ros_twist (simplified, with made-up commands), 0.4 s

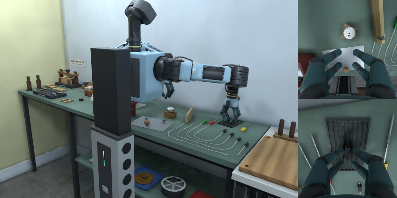R 506 -332 25, -1 0 -100, -6 -100 0, 14, tips 18 -14 131, 19 17 131, -19 17 131, -19 -16 131. L 295 -9 151, 0 -1 -100, 5 -100 1, 26, tips 19 21 131, 19 -21 131, -19 -21 131, -19 21 131. Base. Camera -791 -861 502, 72 65 -26, 67 -74 1

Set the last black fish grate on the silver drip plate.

right_twist: {linear: {x: 0.000, y: 0.000, z: -0.002}, angular: {x: 0.00, y: 0.00, z: 0.00}}
right_gripper: {position: 0.007}
right_thumb: {thumb_x: 0.000, thumb_y: 0.000, thumb_z: -0.002}
right_index: {index_x: 0.000, index_y: -0.004, index_z: 0.000}
right_middle: {middle_x: 0.000, middle_y: -0.014, middle_z: 0.000}
right_ring: {ring_x: 0.000, ring_y: 0.014, ring_z: 0.000}
left_twist: {linear: {x: 0.000, y: 0.000, z: 0.000}, angular: {x: 0.00, y: 0.00, z: 0.00}}
left_gripper: {position: 0.026}
left_thumb: {thumb_x: 0.000, thumb_y: 0.000, thumb_z: 0.000}
left_index: {index_x: 0.000, index_y: 0.000, index_z: 0.000}
left_middle: {middle_x: 0.000, middle_y: 0.000, middle_z: 0.000}
left_ring: {ring_x: 0.000, ring_y: 0.000, ring_z: 0.000}
cmd_vel: {linear: {x: 0.000, y: 0.000}, angular: {z: 0.000}}
